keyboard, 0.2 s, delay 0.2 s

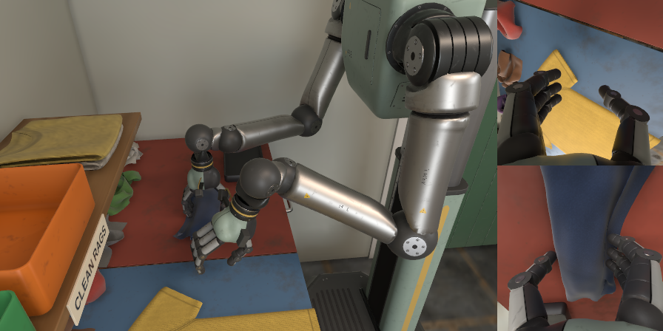R -141 692 846, 0 100 0, -100 0 -3, 79, tips 0 -47 145, 23 50 147, 0 50 147, -23 50 147. L -86 608 564, -42 91 -2, 85 40 33, 59, tips 0 39 145, 23 -37 147, 0 -37 146, -23 -38 147. Base. Camera 1511, -1 54 84, 100 3 0

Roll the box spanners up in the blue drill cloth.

R> x6 thumb 0 2 -1 index 0 -1 0 middle 0 -2 0 ring 0 -2 0
